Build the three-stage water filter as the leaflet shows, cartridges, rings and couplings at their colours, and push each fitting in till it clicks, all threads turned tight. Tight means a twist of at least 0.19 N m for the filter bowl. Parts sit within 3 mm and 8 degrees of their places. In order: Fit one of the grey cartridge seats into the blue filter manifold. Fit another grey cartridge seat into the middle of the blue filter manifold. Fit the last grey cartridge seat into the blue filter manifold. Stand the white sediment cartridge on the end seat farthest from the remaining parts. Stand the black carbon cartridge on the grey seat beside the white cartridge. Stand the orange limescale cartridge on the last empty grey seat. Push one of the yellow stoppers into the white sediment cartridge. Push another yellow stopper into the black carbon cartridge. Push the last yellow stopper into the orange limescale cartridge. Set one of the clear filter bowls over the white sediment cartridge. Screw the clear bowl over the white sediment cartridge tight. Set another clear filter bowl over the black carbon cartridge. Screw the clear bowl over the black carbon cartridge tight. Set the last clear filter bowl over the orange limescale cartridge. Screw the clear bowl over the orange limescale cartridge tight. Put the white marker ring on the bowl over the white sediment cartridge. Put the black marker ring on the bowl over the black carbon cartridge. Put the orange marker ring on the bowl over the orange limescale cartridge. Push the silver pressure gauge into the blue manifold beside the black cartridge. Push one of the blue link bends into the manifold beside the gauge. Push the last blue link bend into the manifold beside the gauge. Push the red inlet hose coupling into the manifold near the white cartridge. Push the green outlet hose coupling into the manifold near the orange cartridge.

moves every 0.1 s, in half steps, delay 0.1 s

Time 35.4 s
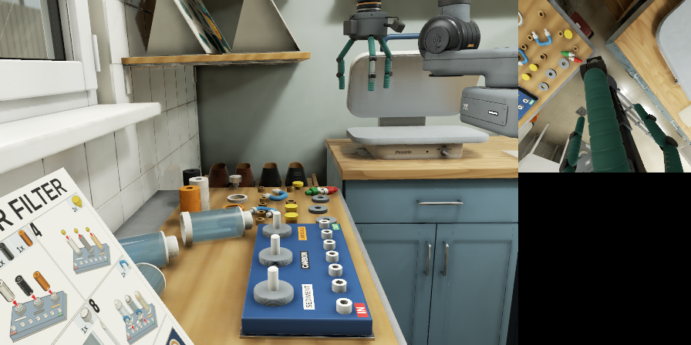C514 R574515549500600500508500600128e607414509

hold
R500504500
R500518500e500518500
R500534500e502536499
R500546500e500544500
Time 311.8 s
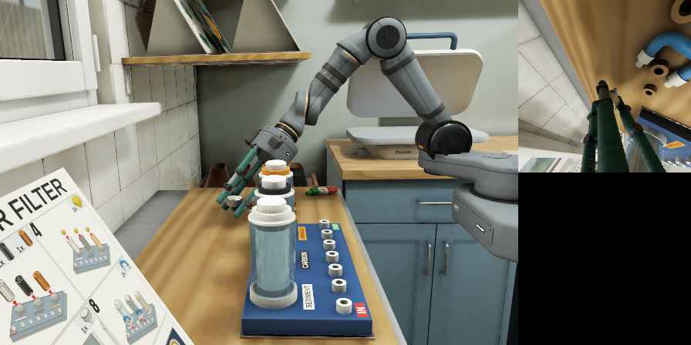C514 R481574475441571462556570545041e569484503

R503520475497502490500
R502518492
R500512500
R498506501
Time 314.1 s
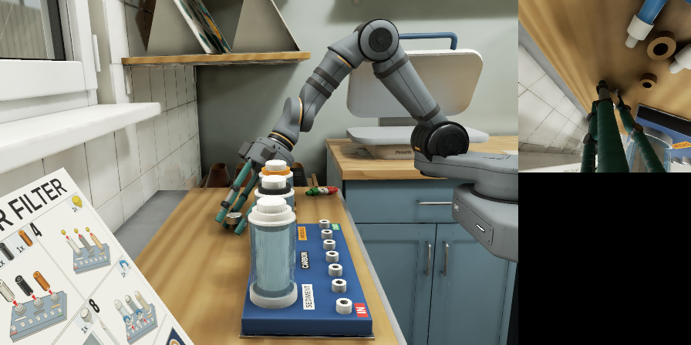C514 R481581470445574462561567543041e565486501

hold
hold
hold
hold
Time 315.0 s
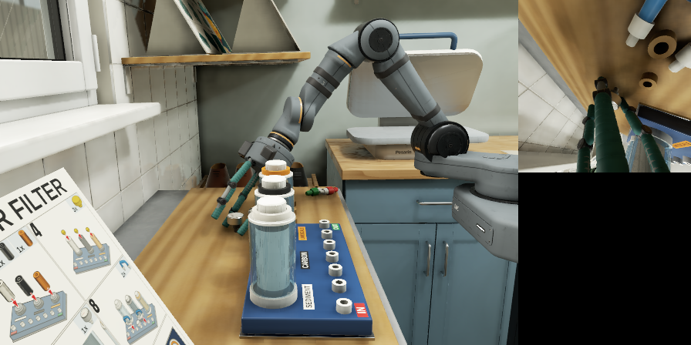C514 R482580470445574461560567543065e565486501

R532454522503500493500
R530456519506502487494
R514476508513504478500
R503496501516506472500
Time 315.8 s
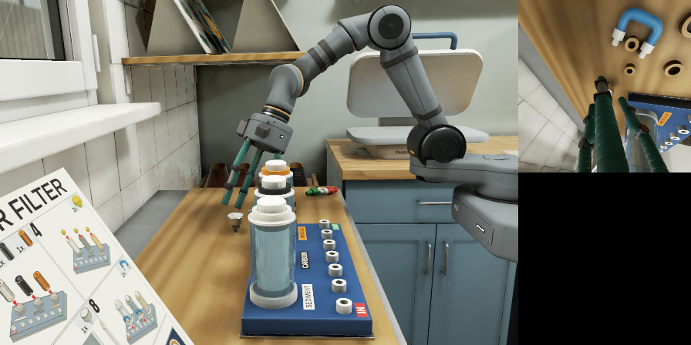C514 R487572475462589474575546547060e568480492

hold
hold
hold
R500494500e501494497
R500482500e501482497
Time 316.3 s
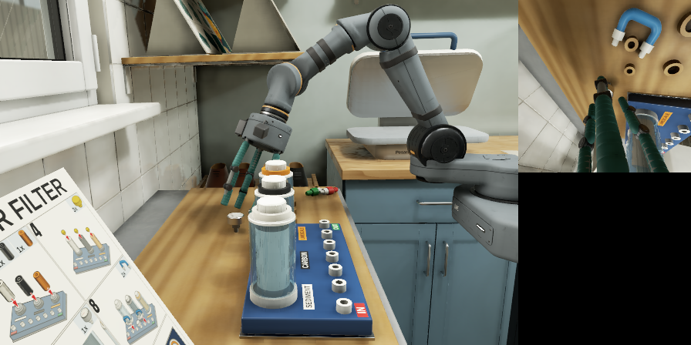C514 R487572475462589475575546547060e568480492

R502470499e499468498
R500458500e500460500
R500450500e503456501
R500450500e502456499
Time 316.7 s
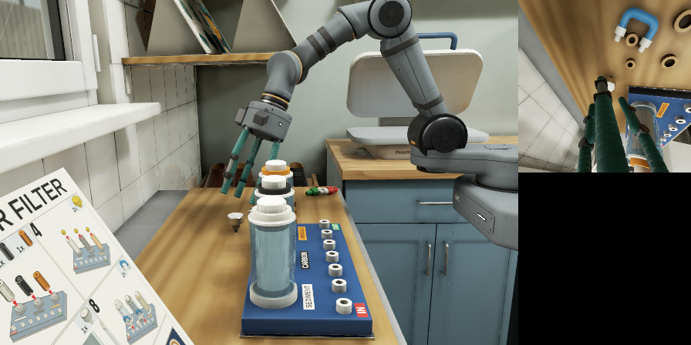C514 R487564475462589475575546547060e569474492

R500452500e502456499
R500458500e500458500
R500460500e500460500
R500460500e500460500
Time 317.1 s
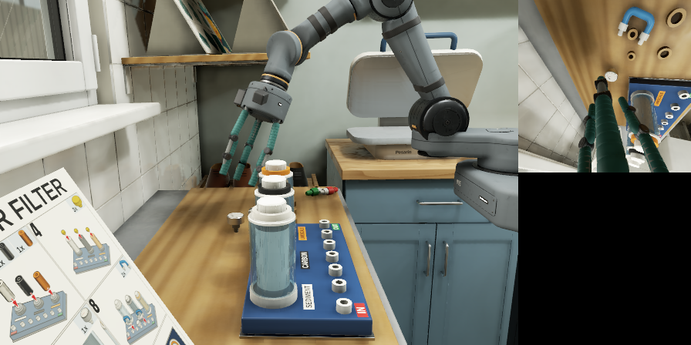C514 R487553475462589475575546547060e569462492

R499462498e498460501
R499460498e498458501
R500458500e500458500
R501458502e500458500
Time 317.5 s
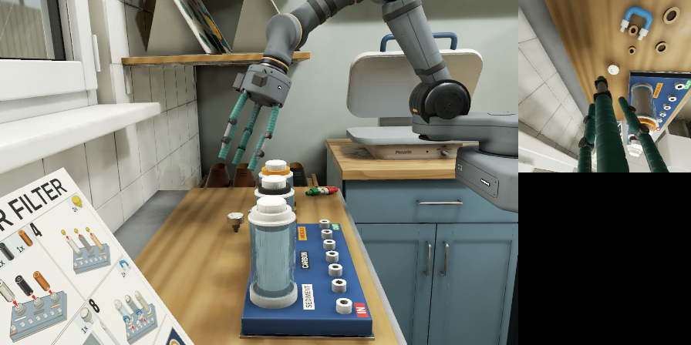C514 R487544474462589475575546547060e569453492

R500458500e500458500
R500462500e497460499
R500468500e496460500
R500480500e496470500
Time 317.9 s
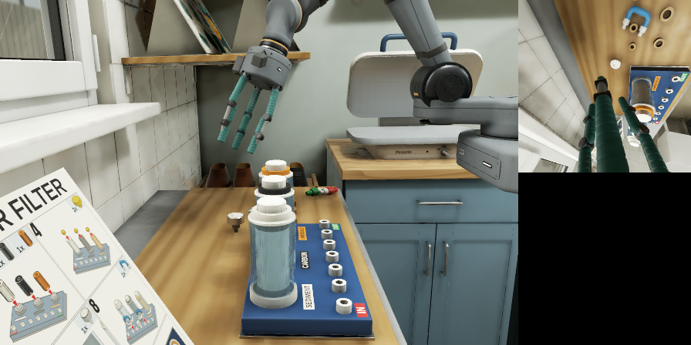C514 R487536475462589475575546547060e569446492

hold
hold
hold
hold
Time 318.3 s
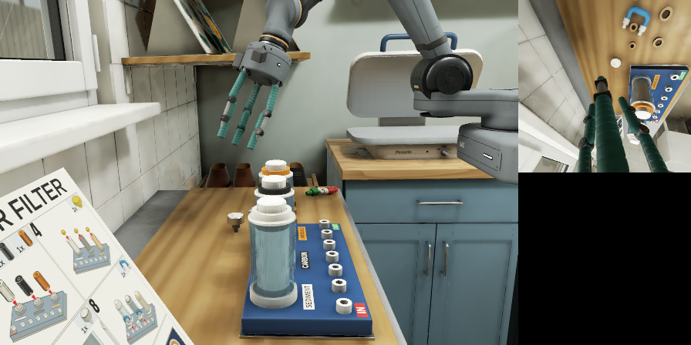C514 R487535475462589475575546547060e568443492

hold
R496534498508504486500
R493574492516508472500
R487608487523510460500
R487620489527510456500
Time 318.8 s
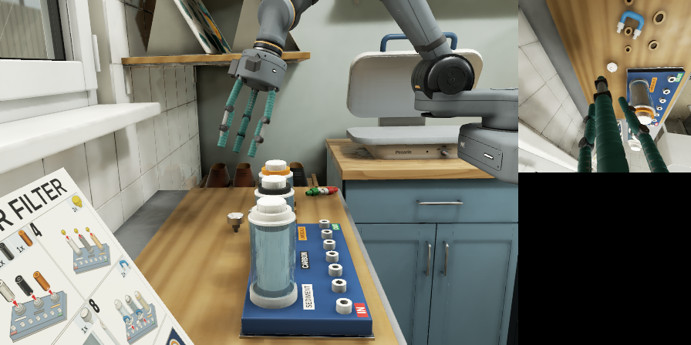C514 R487542474471593480581535547060e561446488

R491610494525510461500
R496592498520508471500
R499560498512506486500
R500534500
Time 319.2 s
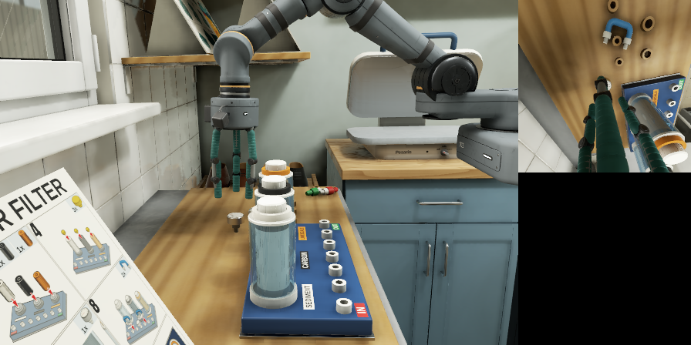C514 R485565472498600498589503545060e539465478

R500516500
R498506501
R497502499
R500502500
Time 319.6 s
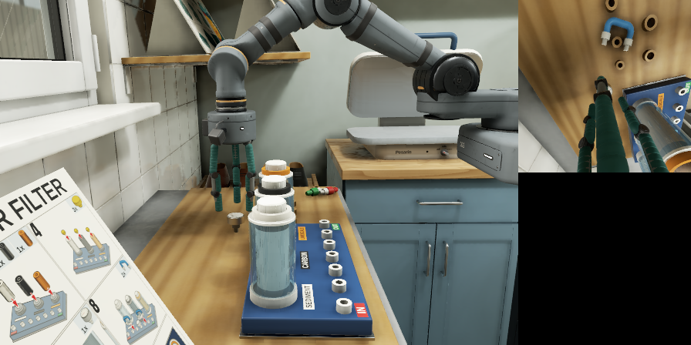C514 R485570472500600500590500544060e537469476

hold
hold
hold
R500520500
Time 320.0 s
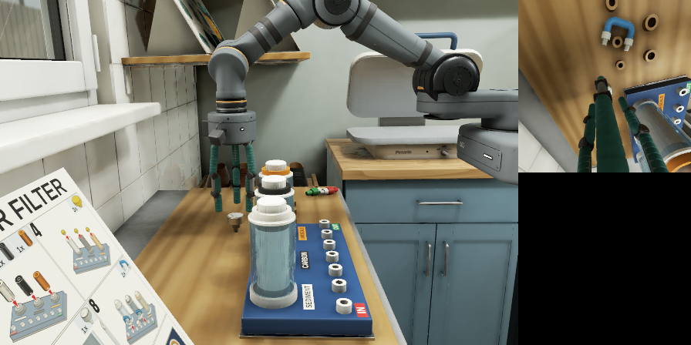C514 R485570472500600500590500544060e537469476

R502540499
R501546497
R499536498500500500500
R500520500
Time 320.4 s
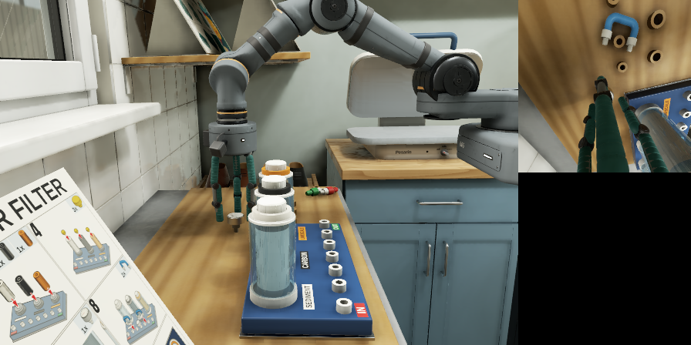C514 R485578472500600500590500544060e534473476

hold
hold
R500498500500500500464
hold
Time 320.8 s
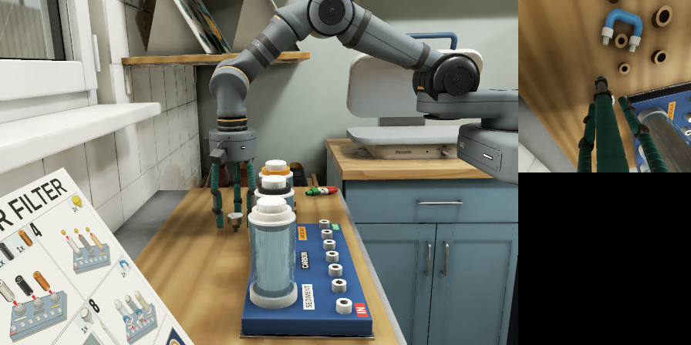C514 R485579472500600500590500544060e534473476

hold
hold
hold
hold
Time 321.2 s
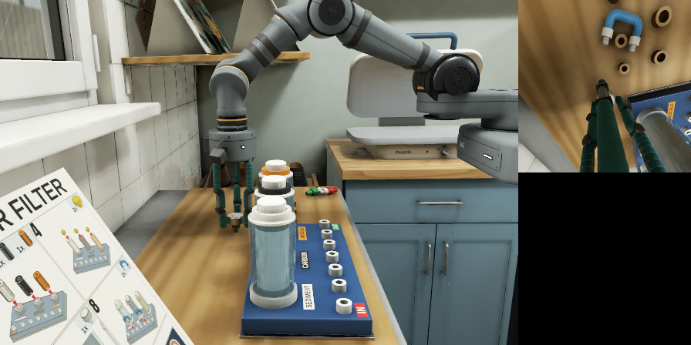C514 R485579472500600500590500544037e534473476

hold
hold
hold
hold
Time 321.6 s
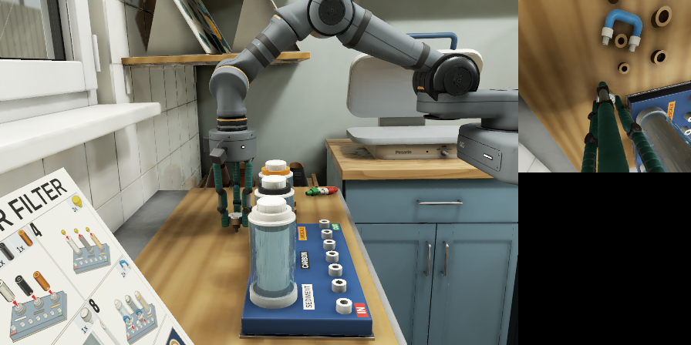C514 R485579472500600500590500544036e534473476

hold
hold
R500470488
R499438472497502499500
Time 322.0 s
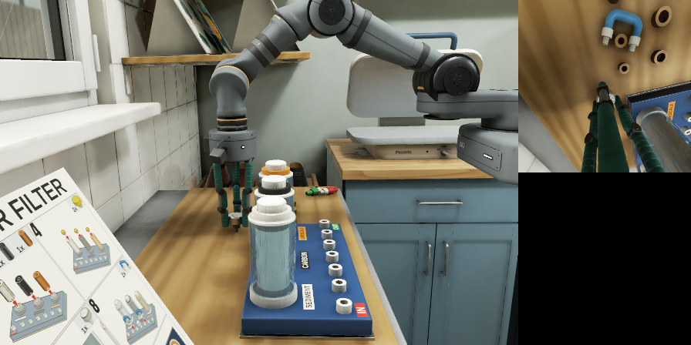C514 R485577471500600500590500543036e535472475

R500420439493508500500
R500418411489514497500
R502416400487516494500
R509412403486516492500
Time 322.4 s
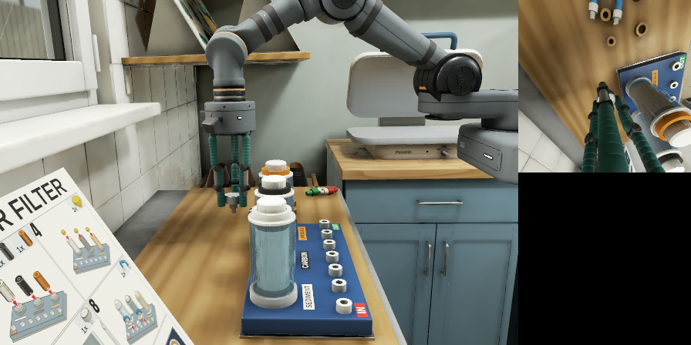C514 R485559455501600493593502535036e539466469

R525408410487518489500
R544414419489520486500
R567428433492522484500
R589448450497522483500
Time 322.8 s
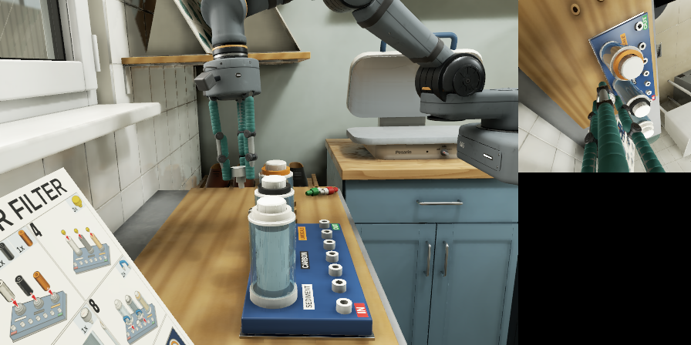C514 R494541437508599485598496521036e545460462

R610476473500520484500
R618506489502518485500
R607544498506516491500
R586578495511512498500
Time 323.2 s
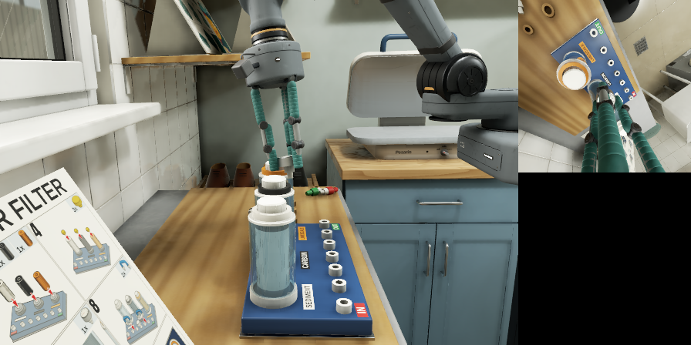C514 R515540434513598484599488509036e556450461

R563592469514508508500
R544586441516504514500
R530568430516502514500
R521550438513500513500
